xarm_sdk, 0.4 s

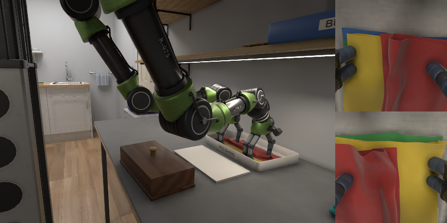R 665 -71 824, -1 0 -100, -100 4 1, 86, tips 0 -54 146, 12 50 146, -12 49 146. L 671 100 825, -1 0 -100, 100 -2 -1, 81, tips 0 50 145, 12 -48 146, -12 -48 146. Base. Camera 6 -589 1147, 44 88 -20, 90 -45 1
right.set_servo_cartesian([664.7, -70.9, 824.4, 179.4, -0.1, -92.4])
right.set_gripper_position(580)
right.move_thumb(0.0, -53.7, 145.7)
right.move_index(11.5, 49.7, 146.5)
right.move_middle(-11.5, 49.2, 146.4)
left.set_servo_cartesian([670.5, 100.4, 824.6, -179.4, -0.1, 89.1])
left.set_gripper_position(548)
left.move_thumb(0.0, 50.4, 145.1)
left.move_index(11.5, -47.7, 146.4)
left.move_middle(-11.5, -48.2, 146.3)
base.move(0.0, 0.0, 0.0)

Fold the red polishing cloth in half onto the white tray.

right.set_servo_cartesian([664.2, -71.6, 835.5, 179.4, -0.1, -91.9])
right.set_gripper_position(547)
right.move_thumb(0.0, -49.2, 145.6)
right.move_index(11.5, 49.2, 146.5)
right.move_middle(-11.5, 49.6, 146.4)
left.set_servo_cartesian([670.5, 101.5, 836.0, -179.3, 0.4, 90.1])
left.set_gripper_position(528)
left.move_thumb(0.0, 47.5, 145.1)
left.move_index(11.5, -48.7, 146.8)
left.move_middle(-11.5, -48.5, 146.4)
